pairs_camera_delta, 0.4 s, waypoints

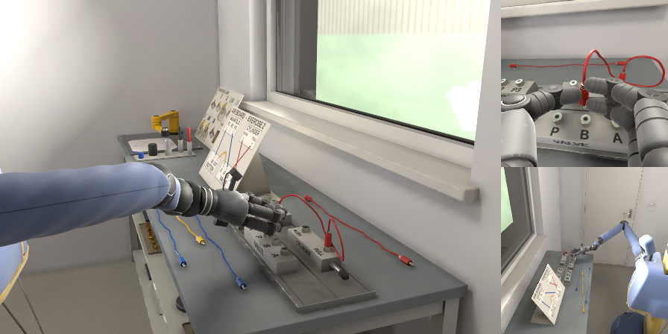R 63 109 1136, 84 18 51, 43 36 -83, 4, tips 0 -15 160, 15 9 161, -15 13 161. Base. Camera 538, -1 -96 -27

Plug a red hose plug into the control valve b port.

position x=+0 y=+10 z=+3 rotation rx=+0.6 ry=-0.6 rz=-0.5 grip=-4 thumb thumb_x=+0 thumb_y=+17 thumb_z=-10 index index_x=+0 index_y=-13 index_z=-8 middle middle_x=+0 middle_y=-15 middle_z=-8 | base forward=+0 left=+0 turn_left=-0.1
